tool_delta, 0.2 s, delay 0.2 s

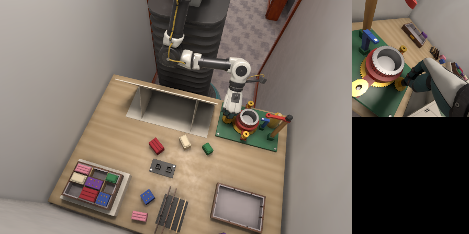R 250 874 441, -7 100 -1, -11 -2 -99, 0, tips 14 45 123, 23 46 124, 6 46 123, -10 42 58, -22 41 53. Base. Camera 953, 0 90 44, 100 1 0

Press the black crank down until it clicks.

R499497510502498500501t506534479i495485492m499486490r500501498l500500499 B500500500
